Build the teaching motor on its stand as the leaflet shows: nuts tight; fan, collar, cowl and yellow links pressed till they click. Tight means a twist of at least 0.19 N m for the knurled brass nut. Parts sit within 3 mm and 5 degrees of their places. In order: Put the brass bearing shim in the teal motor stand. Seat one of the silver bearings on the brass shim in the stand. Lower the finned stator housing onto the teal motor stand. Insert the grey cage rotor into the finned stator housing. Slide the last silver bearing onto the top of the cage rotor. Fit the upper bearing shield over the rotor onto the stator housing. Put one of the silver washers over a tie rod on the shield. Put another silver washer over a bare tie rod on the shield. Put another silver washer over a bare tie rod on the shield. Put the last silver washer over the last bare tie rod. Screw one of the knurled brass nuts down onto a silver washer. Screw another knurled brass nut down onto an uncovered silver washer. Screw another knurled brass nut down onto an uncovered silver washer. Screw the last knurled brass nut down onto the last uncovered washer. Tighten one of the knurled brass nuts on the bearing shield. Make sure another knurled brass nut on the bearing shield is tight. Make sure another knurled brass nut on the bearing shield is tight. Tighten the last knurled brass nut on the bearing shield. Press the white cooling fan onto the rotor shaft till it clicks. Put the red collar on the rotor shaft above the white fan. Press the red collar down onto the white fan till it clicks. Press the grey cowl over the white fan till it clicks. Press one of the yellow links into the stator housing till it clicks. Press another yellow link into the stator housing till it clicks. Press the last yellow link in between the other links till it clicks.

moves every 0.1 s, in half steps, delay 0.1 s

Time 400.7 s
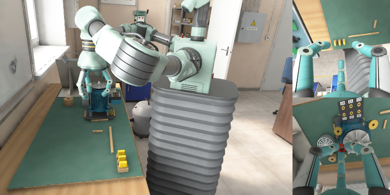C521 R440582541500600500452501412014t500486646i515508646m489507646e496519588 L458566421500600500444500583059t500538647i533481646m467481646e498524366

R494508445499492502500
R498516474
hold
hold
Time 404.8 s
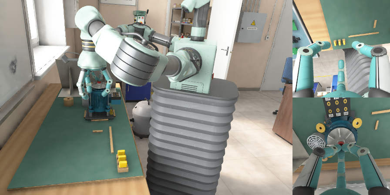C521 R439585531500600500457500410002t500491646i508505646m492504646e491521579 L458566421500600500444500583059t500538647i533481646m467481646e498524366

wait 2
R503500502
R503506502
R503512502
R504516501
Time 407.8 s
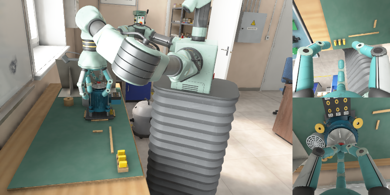C521 R439586531499600500457500410000t500491645i505502644m494502644e491522579 L458566421500600500444500583059t500538647i533481646m467481646e497524366

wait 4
R502494501t500511494m513494492
R503492502t500510494i488494493m512495493
Rt500504497i495498496m506498496
R504492501t500493500i506504501m494505501
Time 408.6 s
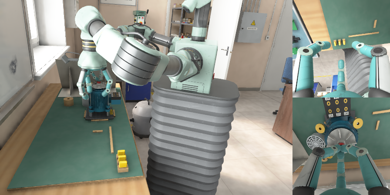C521 R438586531500600500457500410000t500492645i505502644m494502644e491522578 L458566421500600500444500583059t500538647i533481646m467481646e497524366

R507492500t500486501i514509502m486509502
Rt500486502i514509503m486509503
Rm490506502
hold
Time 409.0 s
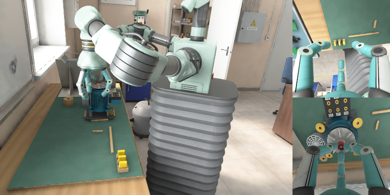C521 R439585531500600500457500410022t500479646i516509646m484509646e491521579 L458566421500600500444500583059t500538647i533481646m467481646e498524366

hold
R502500501
R503504502
R504510501
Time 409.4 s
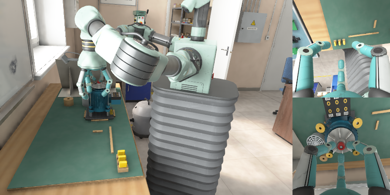C521 R439585531500600500457500410031t500476647i520512647m479512647e491521579 L458566421500600500444500583059t500538647i533481646m467481646e498524366

R506514502
R504516501
R503510502
hold
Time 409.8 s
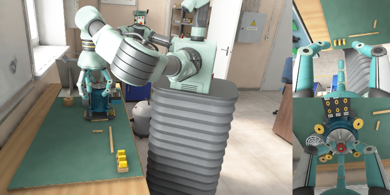C521 R439588531500600500457500410032t500476647i520512647m479512647e491522579 L458566421500600500444500583059t500538647i533481646m467481646e498524366

hold
Rt500505500i496498500m504498500
Rt500506500i495497500m509495500
Rt500506500m505498500
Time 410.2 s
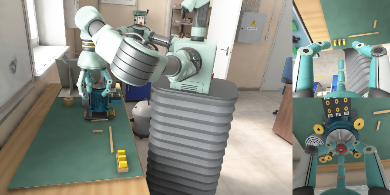C521 R439588531500600500457500410027t500479647i519511647m481511647e491523579 L458566421500600500444500583059t500538647i533481646m467481646e498524366

Rt500506500i495497500m505497500
Rt500501499i499499499m502499499
Rt500504498i495497497m506496497
Rt500507496i491495495m510494495
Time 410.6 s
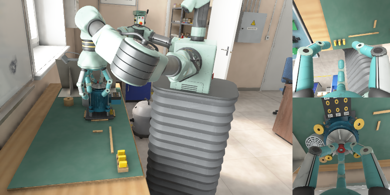C521 R439588531500600500457500410017t500483646i515508646m486508646e491523579 L458566421500600500444500583059t500538647i533481646m467481646e498524366

Rt500509496i489494495m511493494
hold
hold
R504496501
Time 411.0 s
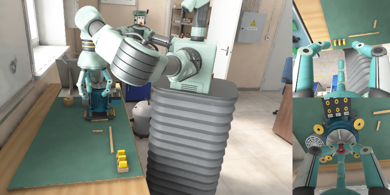C521 R439588531500600500457500410014t500485646i513507646m487507646e491523579 L458566421500600500444500583059t500538647i533481646m467481646e498524366

R503490502
R503486502
R503482502
R504484501
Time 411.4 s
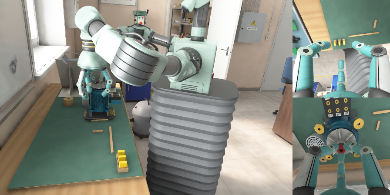C521 R439587531500600500457500410014t500485646i513507646m487507646e491522579 L458566421500600500444500583059t500538647i533481646m467481646e498524366

R504484501
R503484499
R502482501
R503484502
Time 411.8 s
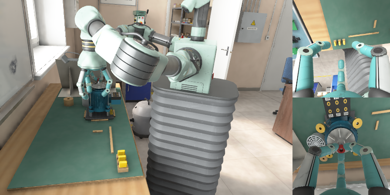C521 R439585531500600500457500410014t500485646i513507646m487507646e491521579 L458566421500600500444500583059t500538647i533481646m467481646e498524366

hold
hold
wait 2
R503502499
R503506499
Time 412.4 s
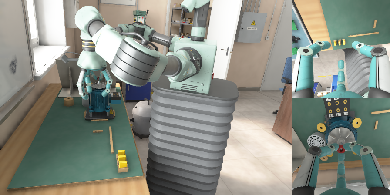C521 R439583531500600500457500410014t500485646i513507646m487507646e492520579 L458566421500600500444500583059t500538647i533481646m467481646e498524366

R504510501
R503510502
R503510502
R503510502
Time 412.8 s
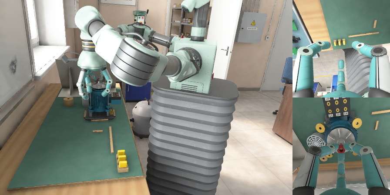C521 R439585531500600500457500410014t500485646i513507646m487507646e491521579 L458566421500600500444500583059t500538647i533481646m467481646e498524366

R503510502
R504510501
R504510501
R504510501
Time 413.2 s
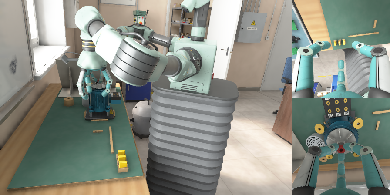C521 R439587531500600500457500410014t500485646i513507646m487507646e491522579 L458566421500600500444500583059t500538647i533481646m467481646e498524366

hold
R503502502
hold
hold
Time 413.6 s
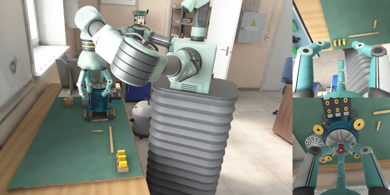C521 R439589531500600500457500410014t500485646i513507646m487507646e491523579 L458566421500600500444500583059t500538647i533481646m467481646e498524366

R503502502t500515493i482491489m520488487
R503508502t500524486i471485478m531482475
R503512502t500528482i466482472m535479469
R503514502m535479469
R503516502
R503518502
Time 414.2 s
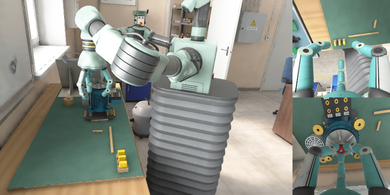C521 R439589531499600500457500410012t500486645i512506645m487507646e491524579 L458566421500600500444500583059t500538647i533481646m467481646e498524366

R503520502i467484473
Rt500527482i467482472m535480470
hold
R503520502
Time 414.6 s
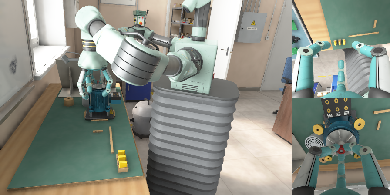C521 R439589531499600500457499410012t500487645i512506645m488507645e491524579 L458566421500600500444500583059t500538647i533481646m467481646e497524366

hold
hold
R502496501t500514492i481490488m520489488
R503492499t500500501i499500500m501500500
R503478499t500499500i501501500m499501500
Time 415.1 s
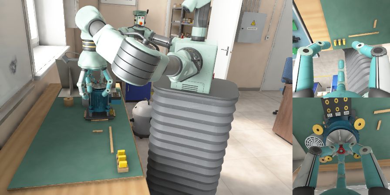C521 R439589531499600500457499410012t500486645i513506645m488507645e491524579 L458566421500600500444500583059t500538647i533481646m467481646e497524366

R504468501t500498500i502501500m498501500
R506468502t500497499i502501499m498501499
Rt500496500i503502500m496502500
Rt500495500i504503500m495502500
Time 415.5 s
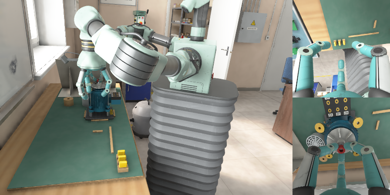C521 R438586531500600500457500410018t500483646i515507645m485509646e491521579 L457566421500600500444500583059t500538647i533481646m467481646e498524366

Rt500502501i498501501m502499501
Rt500509501i492497501m507496501
Rt500503499i496499499m504497498
Rt500514493i482490490m518489489
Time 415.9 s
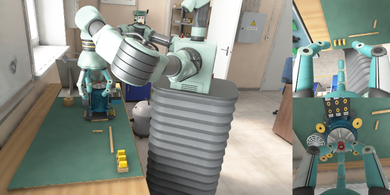C521 R439585531500600500457500410019t500483647i515509646m485509647e491521579 L458566421500600500444500583059t500538647i533481646m467481646e498524366

Rt500502500i498499500m502499500
Rt500511496i488493494m512493494
Rt500512494i486492491m514492491
Rt500499501i500500501m499501501
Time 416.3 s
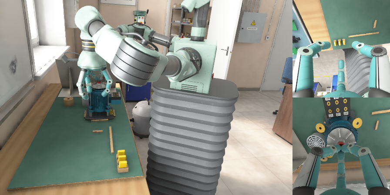C521 R439585531500600500457500410000t500491644i507504643m493504643e491521579 L458566421500600500444500583059t500538647i533481646m467481646e498524366

Rt500497502i502501502
Rt500496503i504503504m496503504
Rt500502499i497499499m503499499
Rt500499501i502501502m498501502
Ri502501501
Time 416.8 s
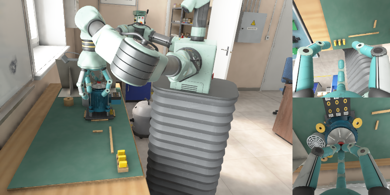C521 R439585531500600500457500410002t500490645i507504645m492504645e491521579 L458566421500600500444500583059t500538647i533481646m467481646e498524366

hold
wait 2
R504502501
R504508501
R504514501
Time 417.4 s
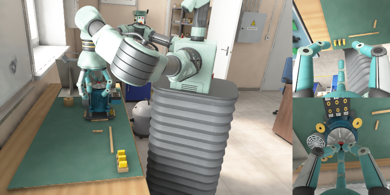C521 R439585531500600500457500410007t500489647i510506647m490505647e491521579 L458566421500600500444500583059t500538647i533481646m467481646e498524366

R503516502
R503518502
R503522502
hold
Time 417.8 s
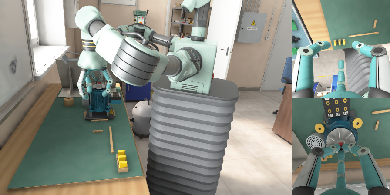C521 R439586531499600500457500410007t500489646i510506646m490505646e491522579 L458566421500600500445500583059t500538647i533481646m467481646e498524366

R503524502m500501501
R503524502
R503524502
Rt500499501
hold
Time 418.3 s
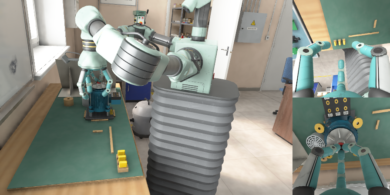C521 R439586531499600500457499410007t500489646i510506646m490505646e491522579 L458566421500600500444500583059t500538647i533481646m467481646e497524366

hold
R502490501
R503480502i499500501
R503462502
R506450502
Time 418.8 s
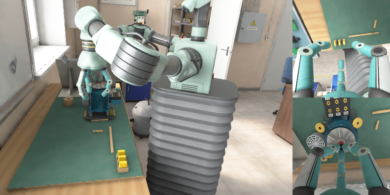C521 R438584531500600500457500410008t500488647i510506647m490506647e491520578 L457566421500600500444500583059t500538647i533481646m467481646e497524366

R509456501
Ri500500499
R504490501m500499499
Rt500501500
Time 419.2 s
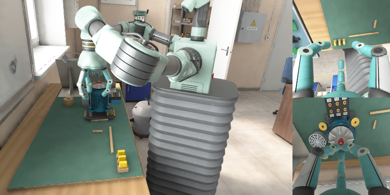C521 R439579531500600500457500410007t500488647i509506646m490506647e492517578 L458566421500600500444500583059t500538647i533481646m467481646e498524366

hold
hold
hold
B500498503
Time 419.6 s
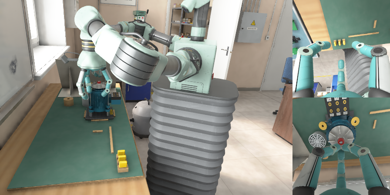C521 R438579531500600500457500410006t500489647i509506646m490505646e492517578 L457566421500600500444500583059t500538647i533481646m467481646e498524366

B499493513
B497485528
B496476544
B495468556
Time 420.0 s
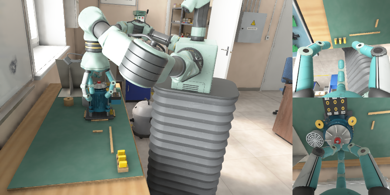C521 R438579527500600500462500408006t500489647i509506646m490505646e491517578 L463566419501600500440500580059t500538647i533481646m467481646e503524366

B495463566
B494459574
B495457578
R501500498 B495457578
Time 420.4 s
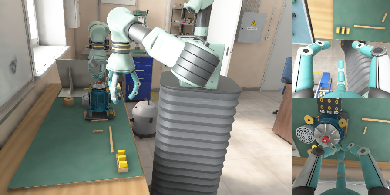C521 R441579517500600500480500402006t500489647i510506646m490505646e483517576 L486565415500600500426500568059t500538647i533481646m467481646e533524370

B495459575
B494462569
B495467560
B496473548
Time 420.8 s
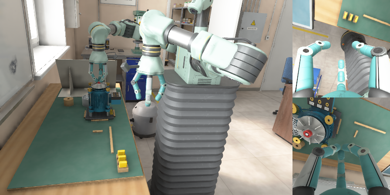C521 R445579506500600500500500400006t500489647i510506646m490505646e474517571 L510566415500600500414500551059t500538647i533481646m467481646e566524381

B497481534
B498490518
hold
hold
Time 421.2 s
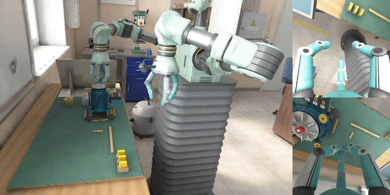C521 R448579502500600500509500400006t500489647i510506646m490505646e470517568 L520565417500600500410500544059t500538647i533481646m467481646e582524389

hold
hold
hold
hold
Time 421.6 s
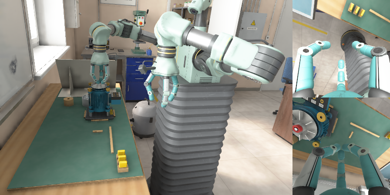C521 R448579501500600500508500400006t500489647i510506646m490505646e470517569 L519566416500600500410500544059t500538647i533481646m467481646e582524389

hold
hold
hold
hold
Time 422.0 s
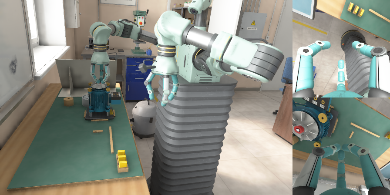C521 R447579502500600500508500400006t500489647i510506646m490505646e470517569 L519566416500600500410500544059t500538647i533481646m467481646e582524389

hold
hold
R491498528500504500500t500495499i505502500m496503500
R480498551500508500500t500487499i512507500m489507500
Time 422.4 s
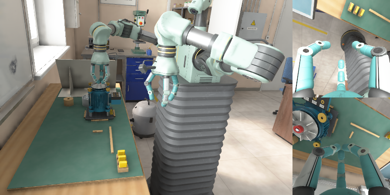C521 R448579501500600500508500400007t500489647i510506646m490505646e470517569 L519566416500600500410500544059t500538647i533481646m467481646e582524389

R463500584500512500500t500479500i518510501m482511501
R452502603500514500500t500475500i522513500m478513500 Lt500495500i497502500m503502500
R445502617500514500500t500474500i524514500m476514500 Lt500488500i490506500m510506500
R443502623500514500500t500474500i524514500m476514500 Lt500488500i490506500m510506500
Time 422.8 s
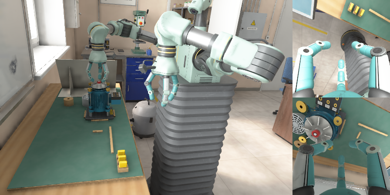C521 R441580515500600500501500400054t500464647i530517647m470517647e469517578 L519566416500600500410500544055t500535647i531482646m469482646e582524389

R444502626500514500500t500474500i524514500m476514500 Lt500487500i490506500m510506500
R443502628500514500500t500481500i518510500m482510500 Lt500494500i491505500m509505500
R441502627500514500500 Lt500495500i496502500m504503500
R441504627500514500500 Lt500499500m502501500
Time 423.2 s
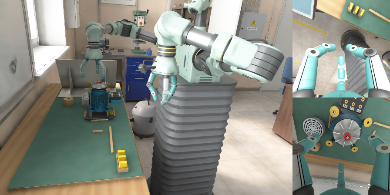C521 R430580538500600500492500400117t500433647i557533647m443533647e469518598 L519566416500600500410500544027t500521647i519489647m482489647e582524389

R442512625502514501500 Lt500495498i496502498m504502498
R444524622502514501500 Lt500499500i498501500m502501500
R450550611502512501500 Lt500497499i496502499m504502499
R458576595500512500500 Lt500496499i495503498m505503498
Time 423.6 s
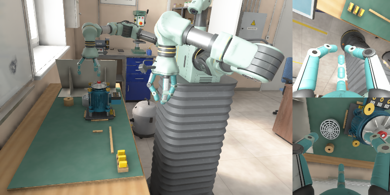C521 R421583557500600500485500401119t500432647i558533647m442534647e471520606 L519566416500600500410500544022t500518646i516490646m484490646e582524389

R472604566500512500500 Lt500501501i500500501m500500501
R486620539500514500500 Lt500502501m498499501
R496626517500514500500
R501618506499514502500
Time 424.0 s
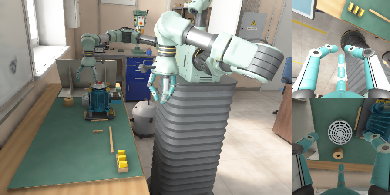C521 R416604568501600500477500403119t500432647i559533647m442534647e470533612 L519566416500600500410500544020t500519647i516491647m484491646e582524389

R502598501499514502500 Li501500500
R503574499501514503500
R502542501
R503518502
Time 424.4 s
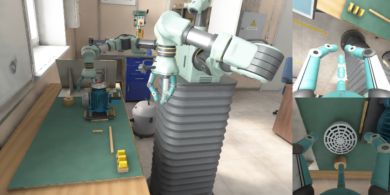C521 R416618567500600500470500405119t500432647i559533647m442534647e469541611 L519566416500600500410500544021t500519647i516491647m484491646e582524389

hold
hold
hold
R502512504
R501528506
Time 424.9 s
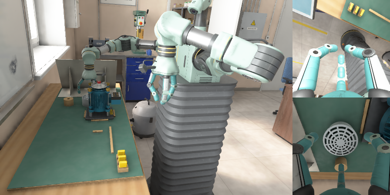C521 R416619567500600500469500405119t500432647i559533647m442534647e469543611 L519566416500600500410500544021t500519647i516491647m484491646e582524389

R501546506
R501552506
R502548504
R502540504
